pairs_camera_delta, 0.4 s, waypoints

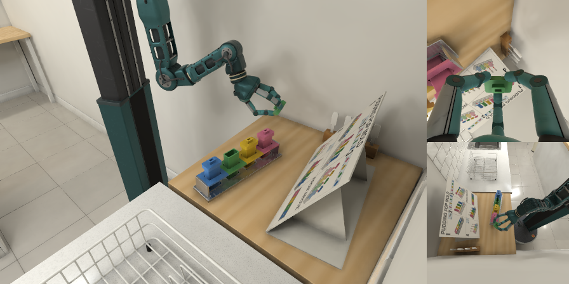R 215 -120 978, 84 54 5, 50 -73 -47, 37, tips 0 -24 151, 20 12 150, -29 17 153. Base. Camera 1549, -5 -81 -59

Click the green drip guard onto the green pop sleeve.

position x=-46 y=+10 z=-29 rotation rx=+18.9 ry=+33.0 rz=+10.8 grip=-15 thumb thumb_x=+0 thumb_y=+9 thumb_z=-4 index index_x=-10 index_y=-5 index_z=-4 middle middle_x=+19 middle_y=-11 middle_z=-8 | base forward=+0 left=+0 turn_left=+0.0
